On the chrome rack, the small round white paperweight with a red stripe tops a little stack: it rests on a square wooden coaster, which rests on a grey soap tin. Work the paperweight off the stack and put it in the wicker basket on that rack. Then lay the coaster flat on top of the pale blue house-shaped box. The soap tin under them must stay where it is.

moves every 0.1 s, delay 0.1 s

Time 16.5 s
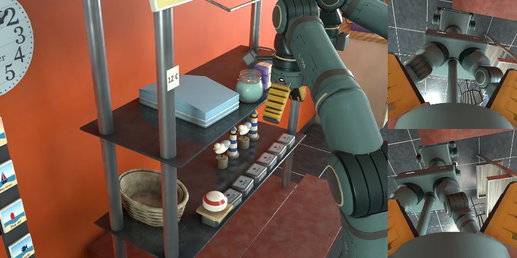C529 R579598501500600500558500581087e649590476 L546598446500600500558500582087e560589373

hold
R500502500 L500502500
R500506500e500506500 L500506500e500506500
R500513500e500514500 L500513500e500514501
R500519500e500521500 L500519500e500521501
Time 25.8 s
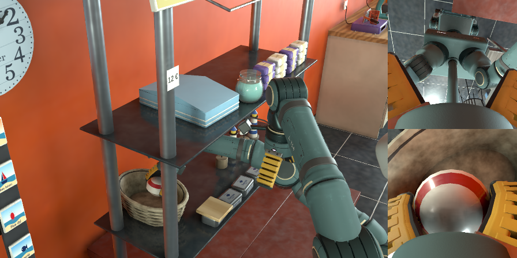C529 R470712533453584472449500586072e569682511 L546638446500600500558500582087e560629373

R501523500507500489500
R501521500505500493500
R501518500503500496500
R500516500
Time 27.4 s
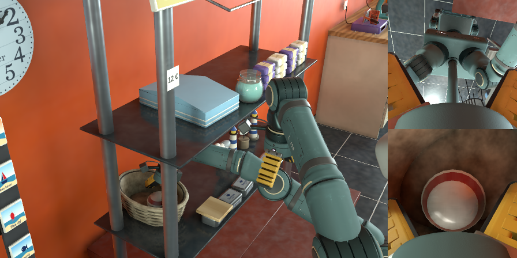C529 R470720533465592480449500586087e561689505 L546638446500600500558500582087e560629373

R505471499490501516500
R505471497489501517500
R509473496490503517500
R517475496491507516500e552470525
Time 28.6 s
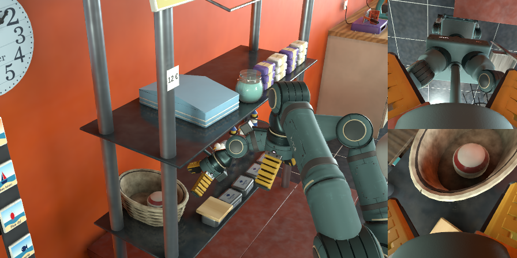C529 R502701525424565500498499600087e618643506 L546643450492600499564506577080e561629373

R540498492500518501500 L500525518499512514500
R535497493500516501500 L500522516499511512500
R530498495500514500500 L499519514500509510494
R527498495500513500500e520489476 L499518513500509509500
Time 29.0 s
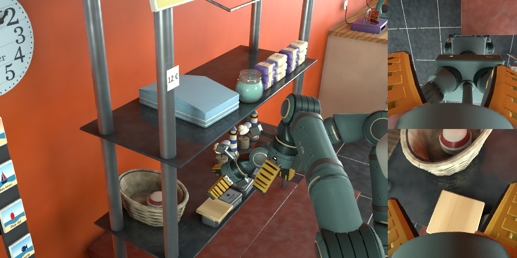C529 R516700522425564516520499598087e626635494 L547651456476597500572518567071e561629375

R526498497500512500500e520493484 L500516512500508509500
R526499498500512500500 L501516512499507508500
R531498500500513501500 L500518514499508509494
R541497503500516501500 L500522516499511512500
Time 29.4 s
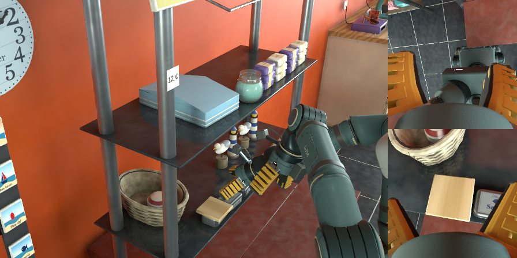C529 R527699520428564528536499593087e634632486 L546658461464593503577528558066e562628376

R550497510499516501500 L501525519499513514493
R552497518499514501500 L501527520499513514500
R551497525499511500500 L500528521499513514494
R547497531500507499500 L500529520499513514500
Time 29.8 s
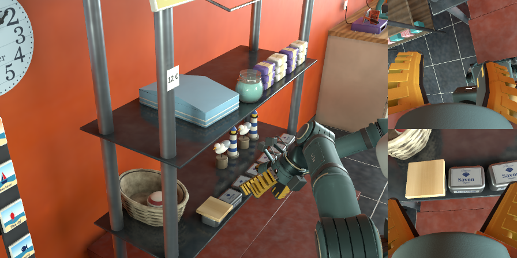C529 R547698525434562542554500584087e652633484 L547669469448585509579543544056e562628379

R545497536499503498500 L500528520499514515493
R543497539499501498500e535515504 L500528521499514515500
R543496541499500498500e536519508 L500528522499514515494
R541496540499500498500e534522511 L501528521499513514500
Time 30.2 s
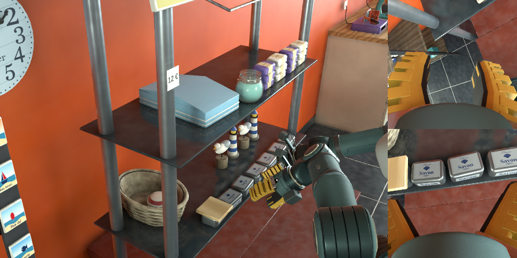C529 R566696539437564544558500582087e668638483 L547681477434572520575560528046e563628385

R541497539e533524512 L500528520499513515493
R540497539499500498500e531526513 L500529520499514515500
R537497535e526524511 L500529521499514515494
R527498526e518518508 L499528521499513514500
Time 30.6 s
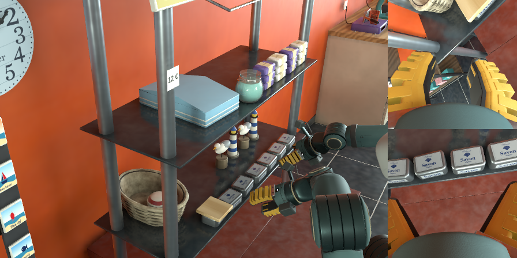C529 R585695557439567543558501582087e685651489 L547694487424556534562577512035e564629397

R517498516 L496528521498513515494
R508499508500500499500 L494530521498513515500
L491532523497512516495
L487533524497511516500
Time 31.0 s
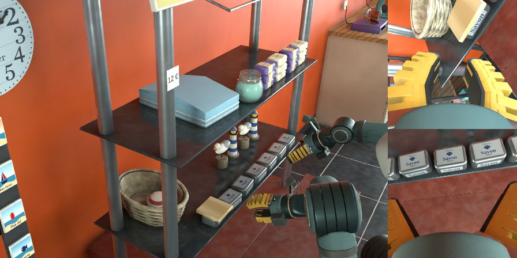C529 R590695561439567542557500582087e688654491 L545705495422542546548588501028e565631407

L483534525497510516496
L478533524496509516500
L476530521496507515500
L478524517497505511500
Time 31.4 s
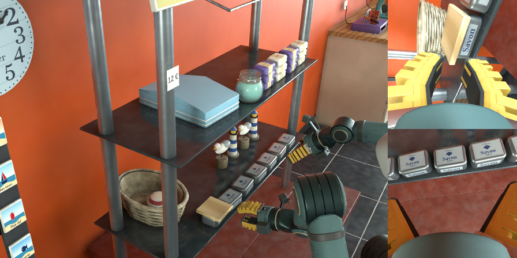C529 R590695561439567543558500582087e687654491 L538718505420527554526596491025e564638425

L485515511498503507500
L492506505
L498500501500500501500
hold
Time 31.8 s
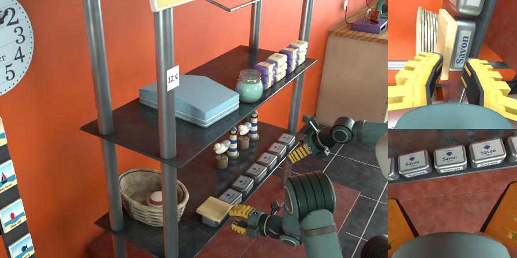C529 R590695561439567543558500582087e687654491 L533724509420521557517598488025e563644434

L500500500
L497501502
L492501506
L488501508
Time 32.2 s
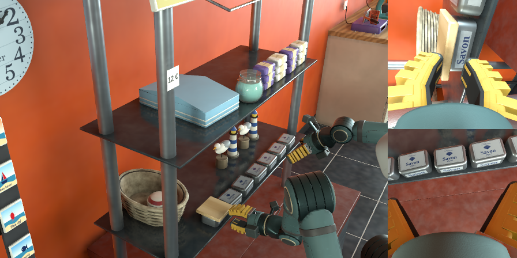C529 R590695561439567543558500582087e687654491 L532724510420521556517598488025e563644434

L487501508
L488500507
L490500507
L493500506
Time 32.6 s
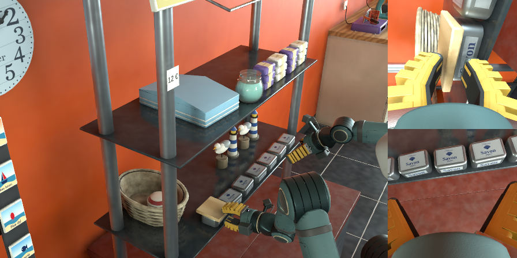C529 R590695561439567543558500582087e687654491 L527724513420521556517598488025e560646435

L496500503
hold
hold
L500500500500500500475
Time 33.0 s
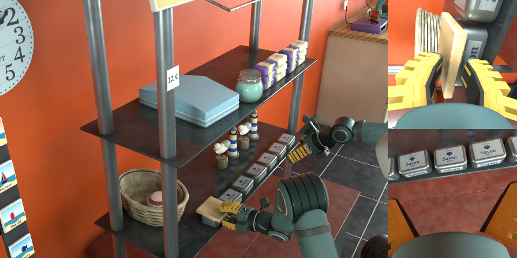C529 R590695561439567543558500582087e687654491 L526724514420521556517598488025e559646436

hold
hold
hold
hold
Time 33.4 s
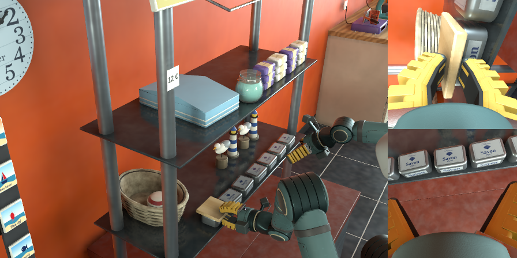C529 R590695561439567543558500582087e687654491 L526724514420521556517598488012e559646436

hold
L500501500
hold
hold
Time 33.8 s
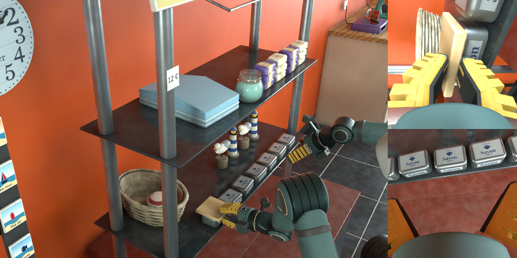C529 R590695561439567543558500582087e687654491 L526724514420521556517598488009e559646436

L502488499502500503500
L505473497505501507500
L512459493505501507500
L519452490504501506500
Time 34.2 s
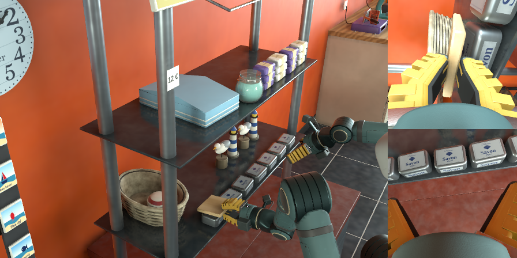C529 R590695561439567543558500582087e687654491 L527717513420514558511599492009e561645434

L523449489503501505500
L524449488503501504500
L524449488503501504500
L524448487503501504500
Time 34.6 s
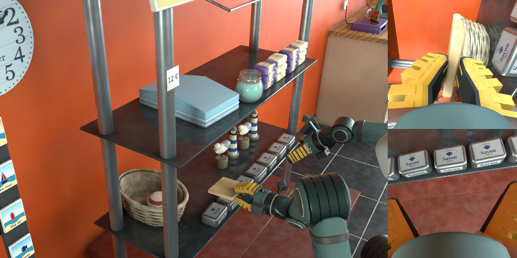C529 R590695561439567543558500582087e687654491 L536696508420506559505600496009e565636421

L524448488503501504500
L523448489503501504500
L521448491503501504500
L518446493503502503500
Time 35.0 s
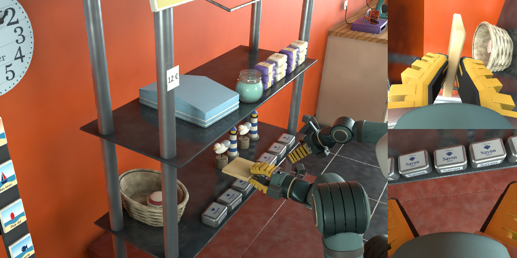C529 R590695561439567543558500582087e687654491 L546675503421500561500600500009e568630406

L514444496502502503500
L509444499502502502500
L506444502502502502500
L503443504
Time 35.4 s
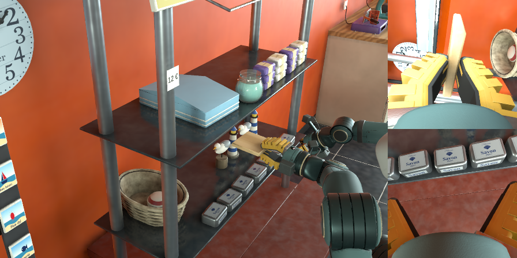C529 R590695561439567543558500582087e687654491 L551652502422496563497600503009e569628395

L498444507501502502500
L492448512501502502500
L479463522e500501512
L466479531501501501500e499503523
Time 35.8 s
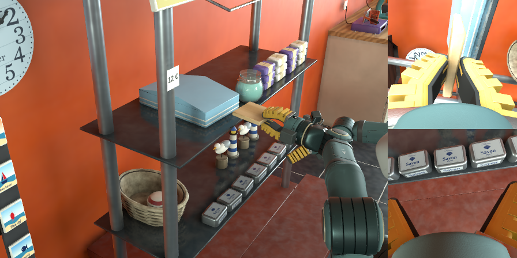C529 R590694561439567543558500582087e687654491 L550630506424493565495600504009e568627391

L459495536
L458502535
R500500500 L466503528
L476504520
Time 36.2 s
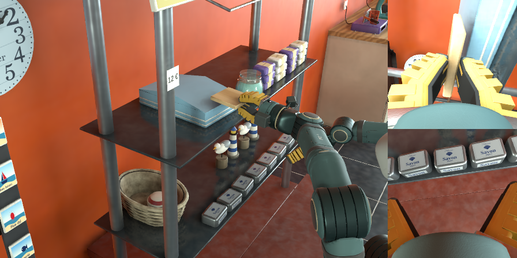C529 R590695561439567543558500582087e687654491 L534627520424493565494600505009e567629402

L488502510
L495501504
hold
L500501500
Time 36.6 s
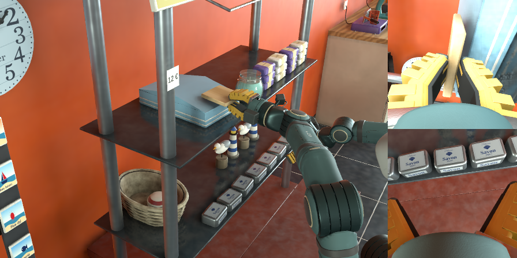C529 R590695561439567543558500582087e687654491 L529628524424493565494600505009e565631407

hold
hold
L495503505
L490505510
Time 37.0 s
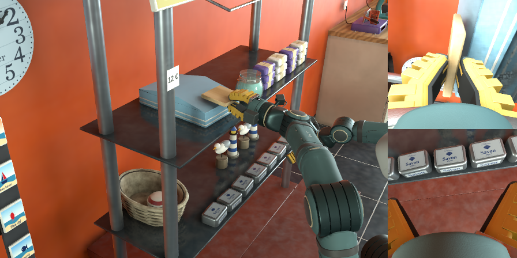C529 R590695561439567543558500582087e687654491 L529628524424493565494600505009e565631407

L488508511
L492507506501500500519
L497505502
hold
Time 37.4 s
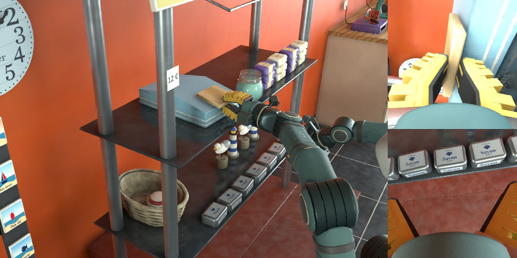C529 R590695561439567543558500582087e687654491 L525631527424492565494600505009e564632411

hold
hold
hold
L508499494499500500500
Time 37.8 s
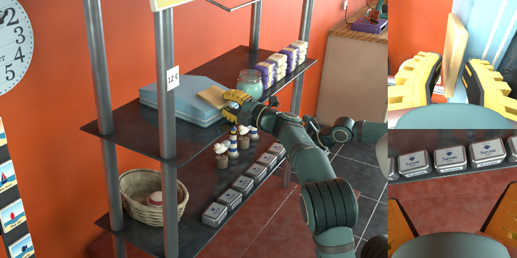C529 R590695561439567543558500582087e687654491 L525631527424492565494600505027e564632411

L514496488498500499514
L514485488496500495500
L507476493493500491522
L499476502493500491500
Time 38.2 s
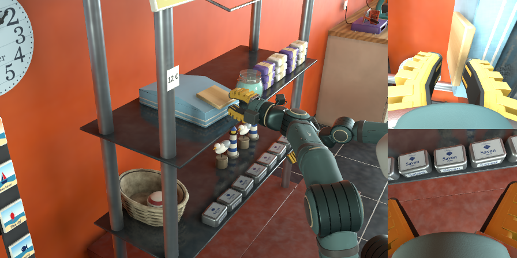C529 R590695561439567543558500582087e687654491 L530627523424498565499600501027e565631407

L492482508495500494500
L487488512497500497500
L484493513
L483496513
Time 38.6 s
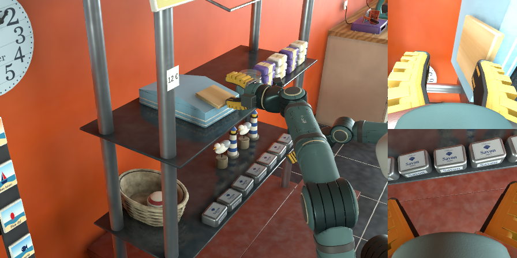C529 R590695561439567543558500582087e687654491 L526620527424509565506600494050e565632411

L483497514
L483497514
L484497514500500500500
L484497513
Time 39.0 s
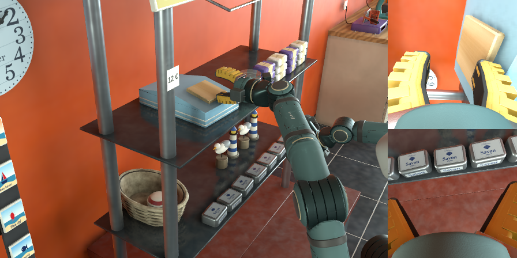C529 R590695561439567543558500582087e687654491 L520618532424509565506600494050e563635418

L486497511
L491499507
L496500503
hold
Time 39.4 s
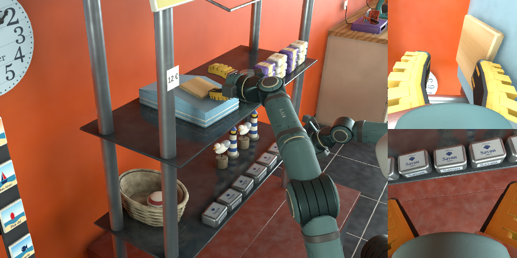C529 R590695561439567543558500582087e687654491 L515618536424509565507600494049e561639424

hold
L508496494
L517493486500500500510
L527490478
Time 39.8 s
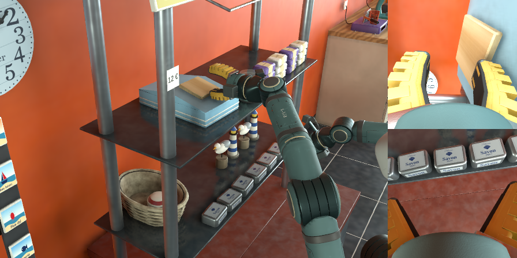C529 R590695561439567543558500582087e687654491 L517617535424509565507600494050e561638423

L531490474500500500528
L533492472
L534494471500500500537
L529495476
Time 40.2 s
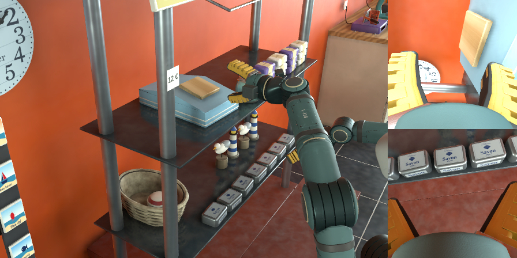C529 R590695561439567543558500582087e687654491 L530613524424508565506600494078e565633412

L520496483
L509499493
hold
hold
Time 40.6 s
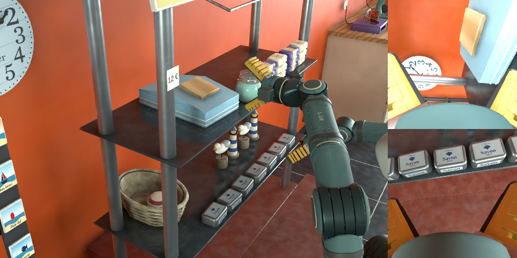C529 R590695561439567543558500582087e687654491 L537612517424508565506600495087e567630404

hold
hold
L500500500
hold
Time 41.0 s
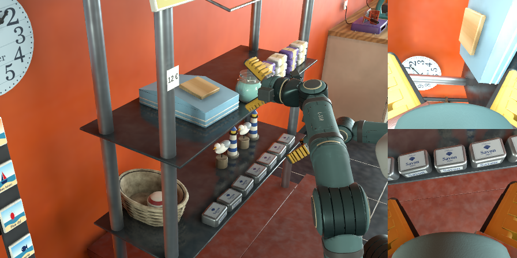C529 R590695561439567543558500582087e687654491 L537612518424508565506600494087e567630404

hold
hold
hold
hold
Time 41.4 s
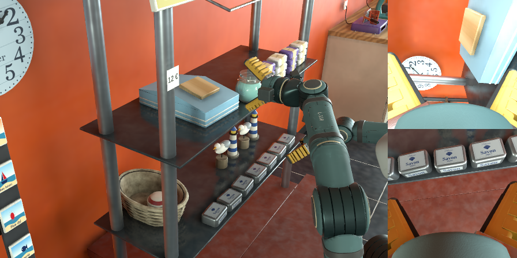C529 R590695561439567543558500582087e687654491 L537612518424509565506600494087e567630404

hold
hold
hold
hold
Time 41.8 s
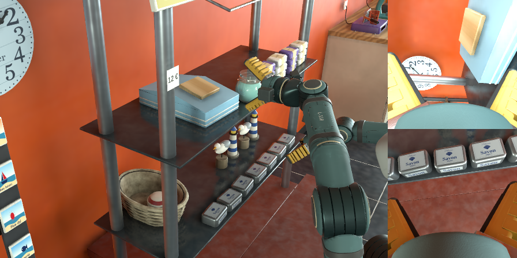C529 R590695561439567543558500582087e687654491 L537612518424509565506600494087e567630404

hold
hold
hold
hold
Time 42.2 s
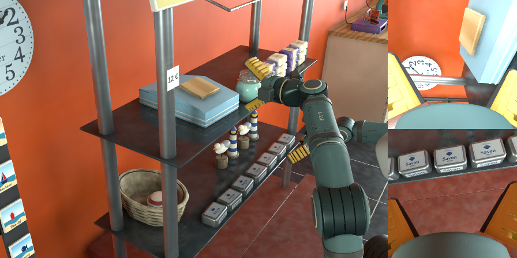C529 R590695561439567543558500582087e687654491 L537612518424509565506600494087e567630404

done
